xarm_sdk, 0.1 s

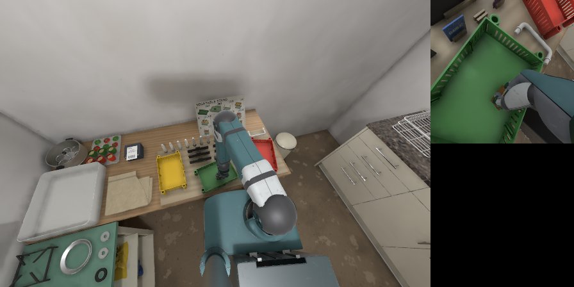R 370 130 43, -12 59 -80, 9 -80 -60, 0, tips 27 53 116, 21 42 63, 5 41 112. Base. Head -4 58. Camera 9 169 1080, 53 -3 -84, -6 -100 0
arm.set_servo_cartesian([369.8, 130.1, 42.7, -143.4, 2.2, 8.4])
arm.set_gripper_position(0)
arm.move_thumb(27.2, 53.2, 115.6)
arm.move_index(20.6, 41.9, 63.1)
arm.move_middle(4.9, 41.5, 111.7)
base.move(0.0, 0.0, 0.0)
head.move(-3.6, 57.6)

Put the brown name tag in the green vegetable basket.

arm.set_servo_cartesian([372.4, 123.0, 41.5, -143.5, 1.7, 9.1])
arm.move_thumb(27.0, 53.2, 115.6)
arm.move_index(20.7, 42.3, 63.9)
arm.move_middle(4.9, 40.8, 111.8)
base.move(0.1, 0.0, 0.0)
